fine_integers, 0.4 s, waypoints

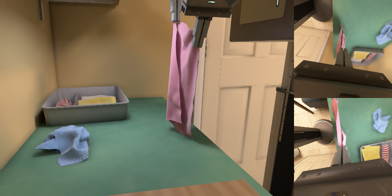R 400 -54 392, 1 16 -99, 99 11 3, 2. L 391 123 311, 1 -43 -90, 100 -4 3, 2. Base. Camera 617 674 301, -16 -96 -24, -99 16 0
39954,-5369,39195,-20226,-22624,-1949,225,39087,12276,31104,20103,19236,-4183,184,0,0,0

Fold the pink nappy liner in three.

39681,-5648,38187,-20824,-21861,-1911,505,39032,13914,36033,20698,20639,-2869,14,1,-1,-5
